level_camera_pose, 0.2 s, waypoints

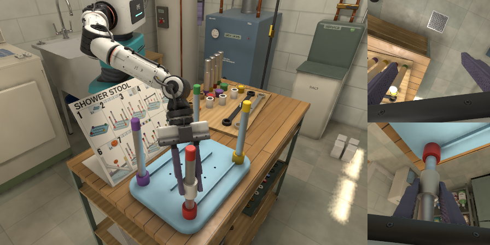R 15 479 419, 13 82 -55, 97 0 23, 36. L 99 278 1509, 0 100 0, 15 0 99, 128. Base. Camera 618, 0 55 83, 100 0 0
R504620355513582445597500523036 L525570627500600500515500599128 B500500500

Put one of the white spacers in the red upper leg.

R504632355514582445597499523026 L525569627 B500500499
